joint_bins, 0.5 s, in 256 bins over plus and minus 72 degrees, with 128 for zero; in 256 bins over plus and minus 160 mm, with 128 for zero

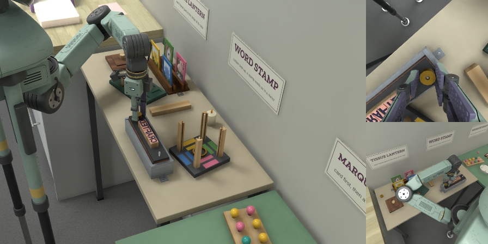R joints -27 104 60 131 60 102 125, 453 -206 88, 0 0 -100, 83 56 0, 28. Torso joints 580. Base. Camera -216 -1160 990, 53 57 -63, 76 -64 5

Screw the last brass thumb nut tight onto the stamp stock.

127 130 125 126 125 129 129 68 128 128 128 128
